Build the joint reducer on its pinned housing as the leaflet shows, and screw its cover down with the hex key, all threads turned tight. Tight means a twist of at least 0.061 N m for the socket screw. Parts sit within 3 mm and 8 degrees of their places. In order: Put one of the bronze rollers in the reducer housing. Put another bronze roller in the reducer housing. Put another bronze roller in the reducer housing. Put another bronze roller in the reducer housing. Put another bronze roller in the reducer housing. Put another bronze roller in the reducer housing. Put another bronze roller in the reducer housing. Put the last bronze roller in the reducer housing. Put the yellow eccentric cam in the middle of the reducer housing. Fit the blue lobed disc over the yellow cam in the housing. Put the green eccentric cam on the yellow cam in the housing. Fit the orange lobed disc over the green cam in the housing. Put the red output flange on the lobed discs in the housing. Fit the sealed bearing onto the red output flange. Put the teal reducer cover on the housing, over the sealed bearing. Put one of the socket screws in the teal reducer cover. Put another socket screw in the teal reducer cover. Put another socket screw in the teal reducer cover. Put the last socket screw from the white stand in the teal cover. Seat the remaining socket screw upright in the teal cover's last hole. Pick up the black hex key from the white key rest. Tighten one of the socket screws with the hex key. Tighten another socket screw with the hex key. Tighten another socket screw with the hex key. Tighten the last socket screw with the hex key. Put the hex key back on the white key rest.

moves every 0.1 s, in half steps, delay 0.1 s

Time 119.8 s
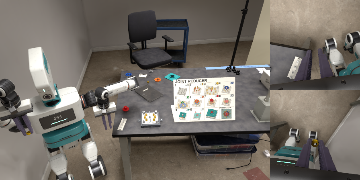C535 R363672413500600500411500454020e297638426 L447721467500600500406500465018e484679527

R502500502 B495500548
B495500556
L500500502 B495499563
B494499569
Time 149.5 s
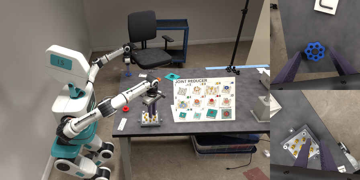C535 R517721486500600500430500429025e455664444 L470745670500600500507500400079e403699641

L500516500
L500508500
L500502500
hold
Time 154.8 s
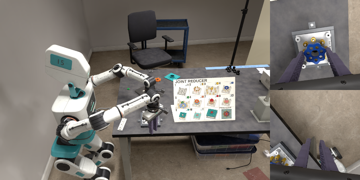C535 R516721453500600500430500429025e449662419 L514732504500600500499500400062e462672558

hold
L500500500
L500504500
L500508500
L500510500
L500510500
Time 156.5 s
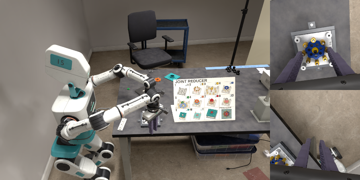C535 R516721453500600500430500429025e449662419 L514733505500600500497500400071e463672560

L473486568500538500466e488474585
L460494595500554500500e484484613
L453500609500566502500e477496626
L450502618500570502500e467506627
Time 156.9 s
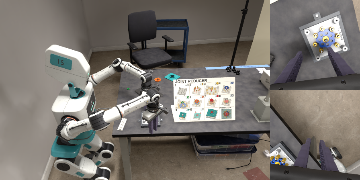C535 R516721453500600500430500429025e449662419 L507731521501600500464500407070e459668583

L450502618500570502500e458512619
L450500618502570502500
L450500620502570502500
L450500620502570502500
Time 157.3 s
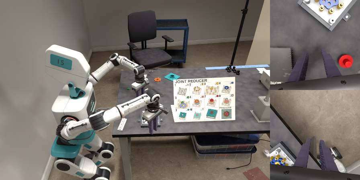C535 R516721453500600500430500429025e449662419 L496731547501600499421500439037e447673609

L450500620502570502500e432532589
L450500618502570502500e425534581
L450500620502570502500e423540573
L450500620502570502500e420548566
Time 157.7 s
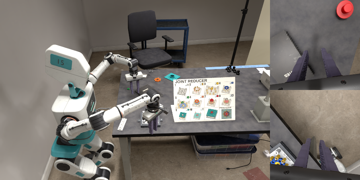C535 R516721453500600500430500429025e449662419 L485731573501600499401501488037e431681628

L450502618502568502500e422548554
L454506611502564502500e425546543
L459512599502556502500e432540533
L471526568502540502500e451536521
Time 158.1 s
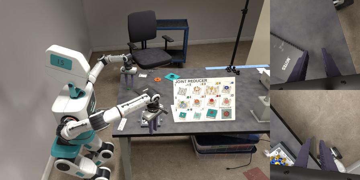C535 R516721453500600500430500429025e449662419 L474732598501600499407501537037e413692638

L485536539502524502500e471528512
L493534519
L498524506502502500500
L500514500
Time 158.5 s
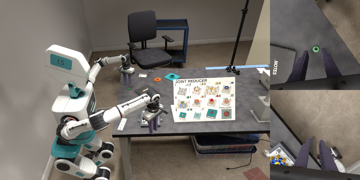C535 R516721453500600500430500429025e449662419 L471739606500600500414500551037e409696640

hold
L500500500
hold
L500500500
L500508500
L500518502
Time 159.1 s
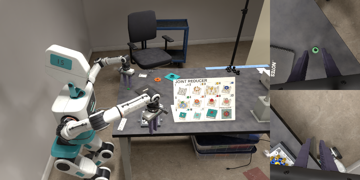C535 R516721453500600500430500429025e449662419 L471740606500600500414500551037e408697640

L500528502
L500532502
L500526500
L500516500
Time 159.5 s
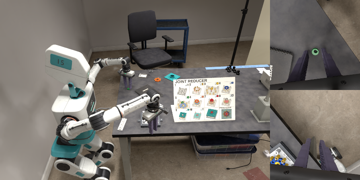C535 R516721453500600500430500429025e449662419 L471746606500600500414500551037e407698641

L500508500
hold
hold
L500500500500500500463
hold
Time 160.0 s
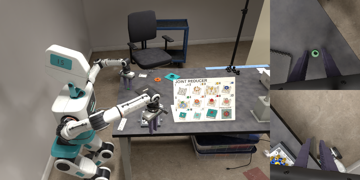C535 R516721453500600500430500429025e449662419 L471747606500600500414500551037e407699641

hold
hold
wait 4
L500488500
L500472500
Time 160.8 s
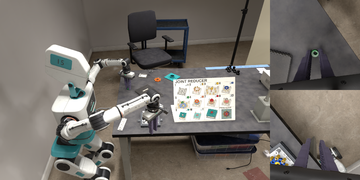C535 R516721453500600500430500429025e449662419 L471747606500600500414500551020e407699641

L500452500
L500436496500498502500
L507436483500488502500
L514448467500474500500
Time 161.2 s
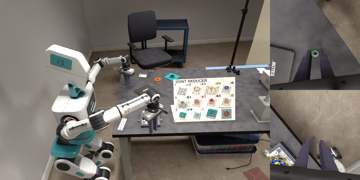C535 R516721453500600500430500429025e449662419 L471736605500600500413500550020e411695639

L524470444500454500500e541460481
L533490422500438500500
L538500407500428500500
L539504403500424500500
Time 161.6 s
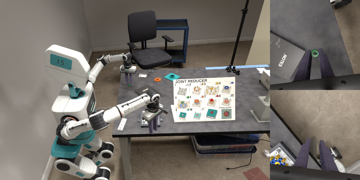C535 R516721453500600500430500429025e449662419 L477730591500600501401500513020e423686634

L539502401498422500500e565458451
L539500401498420498500e560458446
L541500403500420498500e560462440
L541500401498420498500e560466434
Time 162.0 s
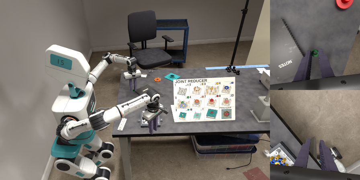C535 R516721453500600500430500429025e449662419 L486730569500600501411500454020e438676621

L541500401498422498500e555468428
L539500401498422498500e551470422
L539500403498420500500e546472417
L541500403498420500500
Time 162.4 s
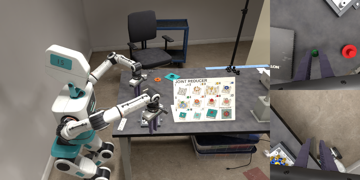C535 R516721453500600500430500429025e449662419 L495730547500600500453500412020e450669603

L541500401500422498500
L541500401500422498500
L541500401500420498500e525490398
L540500405500422498500e519494394
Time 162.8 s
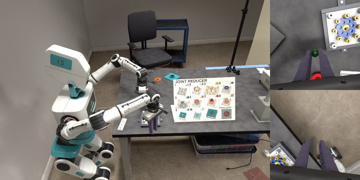C535 R516721453500600500430500429025e449662419 L504730525499600501512501401020e458667580

L538502411500428498500e513504401
L533504422498438498500e512512409
L524506446498456498500
L516506469498474498500
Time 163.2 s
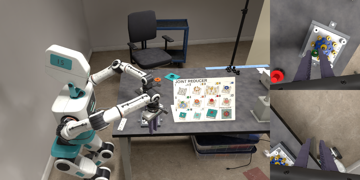C535 R516721453500600500430500429025e449662419 L512731507499600500559501419020e461669560

L507504489500488498500
L502500498
hold
hold
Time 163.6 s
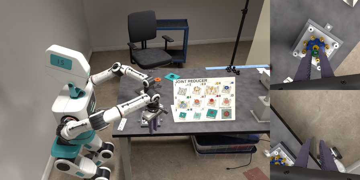C535 R516721453500600500430500429025e449662419 L513732504500600500565500424020e461669558

hold
hold
L500500502
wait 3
L500502500
L500504500
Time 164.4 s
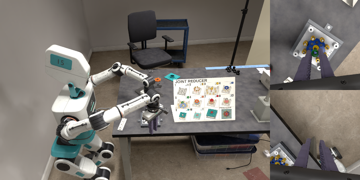C535 R516721453500600500430500429025e449662419 L513732504500600500565500424020e461669558

L500510500
L500514500
L500520500
L500522500
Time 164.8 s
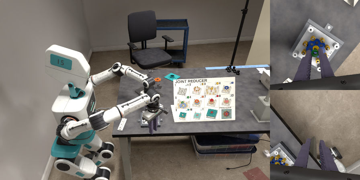C535 R516721453500600500430500429025e449662419 L513734504500600500565500424020e462670559

L498522500
L500518500
L500510500
L500506500500500500510
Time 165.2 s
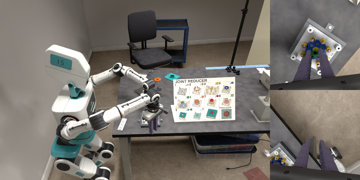C535 R516721453500600500430500429025e449662419 L513738504500600500565500424020e463672560

L500502500500500500505
hold
hold
hold
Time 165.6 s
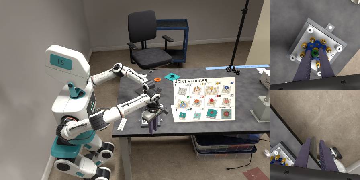C535 R516721453500600500430500429025e449662419 L513739504500600500565500424025e463672560

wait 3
L500488500
L500474504
L504462522500502498500
L509458543500504498540e490476527
